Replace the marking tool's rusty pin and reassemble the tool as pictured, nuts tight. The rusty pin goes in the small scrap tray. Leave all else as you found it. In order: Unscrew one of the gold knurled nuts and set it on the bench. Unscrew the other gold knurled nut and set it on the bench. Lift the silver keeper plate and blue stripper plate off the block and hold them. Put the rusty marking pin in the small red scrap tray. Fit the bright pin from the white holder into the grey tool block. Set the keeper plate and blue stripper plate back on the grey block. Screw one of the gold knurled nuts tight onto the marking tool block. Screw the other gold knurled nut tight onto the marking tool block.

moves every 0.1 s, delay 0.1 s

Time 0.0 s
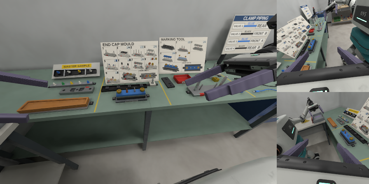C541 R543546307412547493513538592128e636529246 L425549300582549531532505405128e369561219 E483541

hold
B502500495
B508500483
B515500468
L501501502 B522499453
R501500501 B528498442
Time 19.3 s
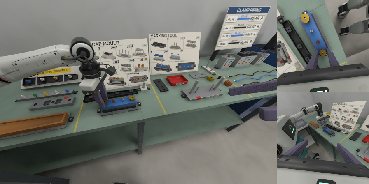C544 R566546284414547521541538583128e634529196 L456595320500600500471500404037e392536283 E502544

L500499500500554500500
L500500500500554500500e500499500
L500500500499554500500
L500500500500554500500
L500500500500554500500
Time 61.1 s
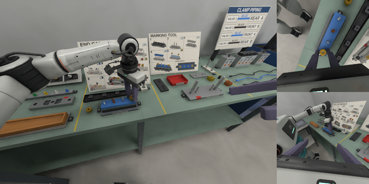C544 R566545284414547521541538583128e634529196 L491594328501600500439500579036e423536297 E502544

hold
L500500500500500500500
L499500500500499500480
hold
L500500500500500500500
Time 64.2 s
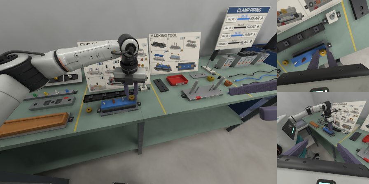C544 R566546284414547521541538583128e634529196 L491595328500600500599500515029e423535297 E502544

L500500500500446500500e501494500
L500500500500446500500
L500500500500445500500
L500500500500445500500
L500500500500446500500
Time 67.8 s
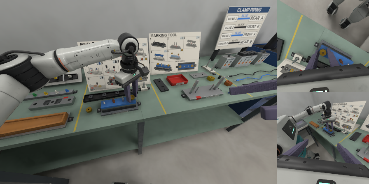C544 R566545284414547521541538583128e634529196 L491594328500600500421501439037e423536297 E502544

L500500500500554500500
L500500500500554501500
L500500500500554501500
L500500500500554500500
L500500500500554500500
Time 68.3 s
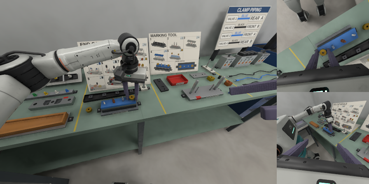C544 R566545284414547521541538583128e634529196 L491594328500600500411500545037e423536297 E502544

L500500500500550500500
L500500500500531500500
hold
hold
L500500500500500500480
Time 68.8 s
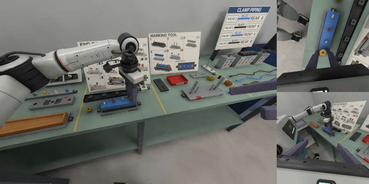C544 R566545284414547521541538583128e634529196 L491594328500600500442500581037e423536297 E502544

hold
hold
hold
hold
L500500500
L500500500500496500500
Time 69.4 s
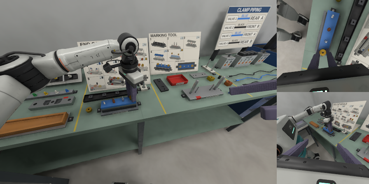C544 R566545284414547521541538583128e634529196 L491594328500600500442500581027e423536297 E502544

L500500500500477500500
L500500500500457500500
L500500500500448500500
L500500500500446500500
L500500500500446500500
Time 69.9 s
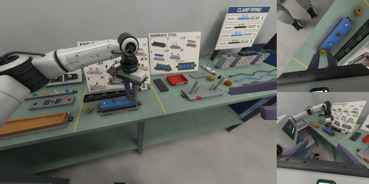C544 R566545284414547521541538583128e634529196 L491594328500600500405500530027e423536297 E502544

L500500500500446500500e500496500
L500500500500446500500
L500500500500446500500
L500500500500446500500
L500500500500446500500
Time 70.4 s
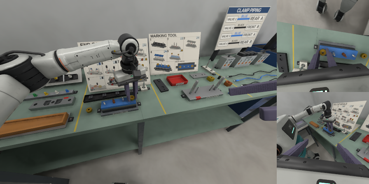C544 R566546284414547521541538583128e634529196 L491594328500600500425500434027e423535297 E502544

L500500500500446500500
L500500500500446500500
L500500500500446500500
L500500500500446500500
L500500500500446500500
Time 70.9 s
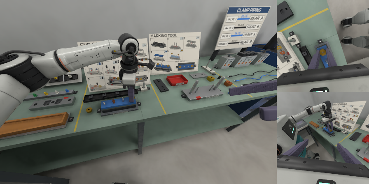C544 R566546284414547521541538583128e634529196 L491594328500600500518500402027e423535297 E502544

L500500500500446500500
L500500500500446500500
L500500500500446500500
L500500500500446500500
L500500500500446500500
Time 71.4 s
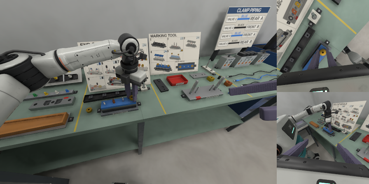C544 R566546284414547521541538583128e634529196 L491594328500600500593500464027e423535297 E502544

L500500500500445500500
L500500500500445500500
L500500500500446500500
L500500500500446500500
L500500500500446500500e500496500
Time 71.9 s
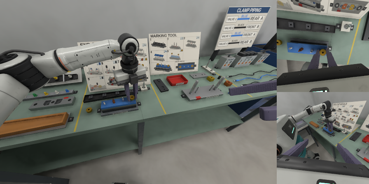C544 R566546284414547521541538583128e634529196 L491594328500600500579500562027e423535297 E502544

L500500500500446500500
L500500500500446500500
L500500500500450500500
L500500500500469500500
L500500500500489500500
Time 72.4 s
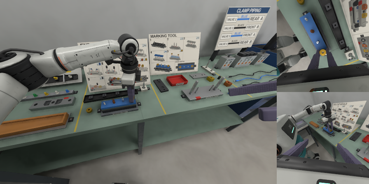C544 R566546284414547521541538583128e634529196 L491595328500600500495500600027e423534297 E502544

hold
hold
L500500500500500500510
hold
hold
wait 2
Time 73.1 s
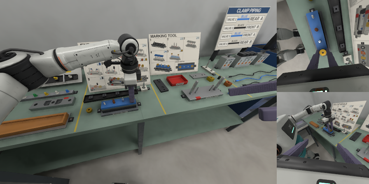C544 R566546284414547521541538583128e634529196 L491595328500600500490500600037e423534297 E502544

hold
L500500500500504500500
L500500500500522500500
L500500500500542500500
L500500500500551500500
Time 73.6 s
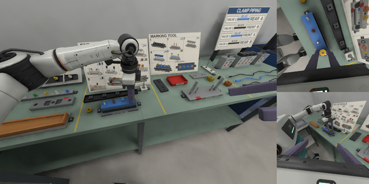C544 R566546284414547521541538583128e634529196 L491595328500600500523500597037e423534297 E502544

L500500500500553500500
L500500500500553500500
L500500500500553500500
L500500500500553500500
L500500500500553500500
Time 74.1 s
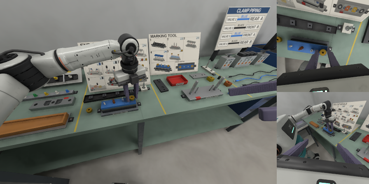C544 R566546284414547521541538583128e634529196 L491594328500600500595500532037e423535297 E502544

L500500500500553500500
L500500500500553500500
L500500500500553499500
L500500500500553499500
L500500500501553500500
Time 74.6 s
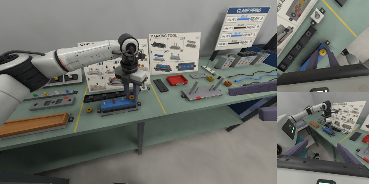C544 R566546284414547521541538583128e634529196 L491594328500600500571500429037e423535297 E502544

L500500500501553500500
L500500500500552500500
L500500500500552500500
L500500500500553500500
L500500500500553500500
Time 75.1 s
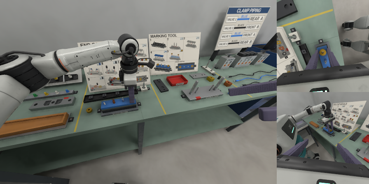C544 R566546284414547521541538583128e634529196 L491594328500600500478500402037e423536297 E502544

L500500501500553500500
L500500500500553500500
L500500500500553501500
L500500500500553501500
L500500500500553500500
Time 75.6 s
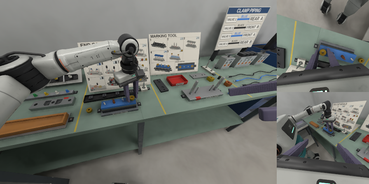C544 R566546284414547521541538583128e634529196 L491595328500600500410500457037e423536297 E502544

L500500500500553500500
L500500500500552500500
L500500500500549500500
L500500500500531500500
hold
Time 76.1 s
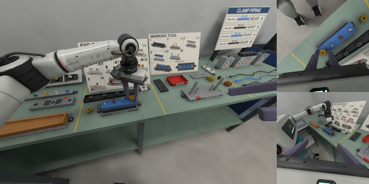C544 R566546284414547521541538583128e634529196 L491594328501600500409500541037e423536297 E502544

hold
L500500500500500501480
hold
hold
hold
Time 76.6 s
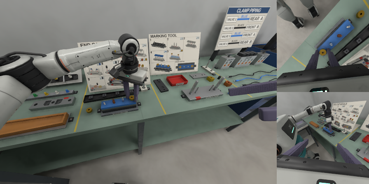C544 R566546284414547521541538583128e634529196 L491594328500600500409500542029e423536297 E502544

hold
hold
L500500500500496499500
L500500500500478499500
L500500500500458500500
L500500500500449500500
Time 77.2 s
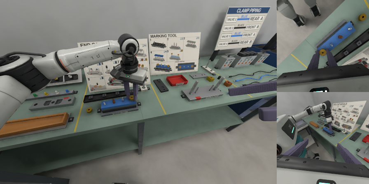C544 R566546284414547521541538583128e634529196 L491594328500600500402500520028e423536297 E502544

L500499500500448500500
L500499500500448500500
L500499500500448500500
L500499500500447500500
L500499500500447500500
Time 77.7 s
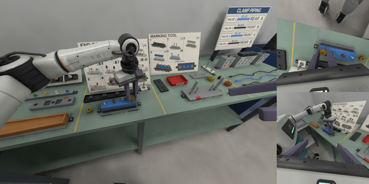C544 R566546284414547521541538583128e634529196 L491594328500600500430500429028e423536297 E502544

L500499500500448500500
L500499500500448500500
L500499500500448500500
L500499500500448500500e498495499
L500498500500447500500
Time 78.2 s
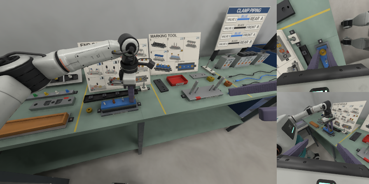C544 R566546284414547521541538583128e634530196 L491594328500600500521500402028e423535297 E502544

L500498500500447500500
L500498500501448500500
L500498500500448500500
L500498500500448500500
L500498500500448500500
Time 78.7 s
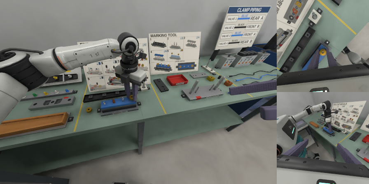C544 R566545284414547521541538583128e634529196 L491594328500600500594500465028e423534297 E502544

L500498500500447500500
L500498500500447500500
L500498500500448500500
L500498500500448501500
L500497500500448500500
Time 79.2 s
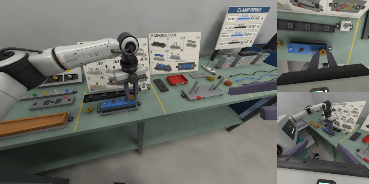C544 R566545284414547521541538583128e634529196 L491593328500600500580500559028e423533297 E502544

L500497500500448500500
L500498500500447500500
L500501499499451500500
L500501500499470500500
L500500500
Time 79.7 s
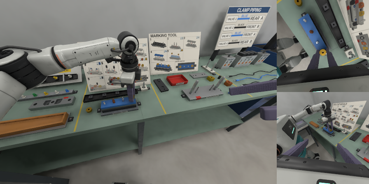C544 R566546284414547521541538583128e634529196 L491593328501600500500500600028e423533297 E502544

hold
L500500499500500500500
hold
hold
L500490500
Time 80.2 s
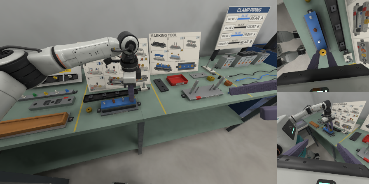C544 R566545284414547521541538583128e634529196 L491593328501600500497500600028e423533297 E502544

L501481500500501500500
L508479501500509500500
L516483502500517501500
L523491503500524501500
L527497503501529500500
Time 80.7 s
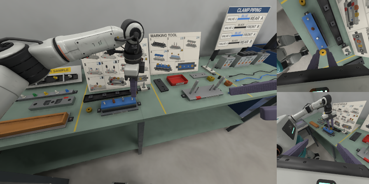C544 R566546284414547521541538583128e634529196 L498584329500600499520501598028e431528298 E502544

L528500503501531499500
L527501503501531499500
L525505502500531500500
L522510502500531500500
L516516502501532500500
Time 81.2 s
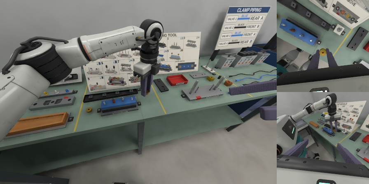C544 R566546284414547521541538583128e634529196 L512587330499600499572501570028e445529298 E502544

L511522502501532499500
L506530501500531499500
L503534500500530500500
L501530500500525500500
L500524500500519500500
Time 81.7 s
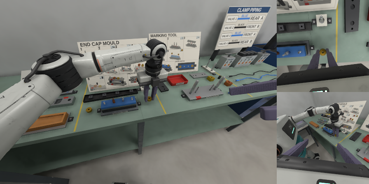C544 R566545284414547521541538583128e634529196 L515602330500600500598501521028e447537299 E502544

L499517500501510500500
L499511500501503500500
L500505500
hold
hold
L500501500499500500515
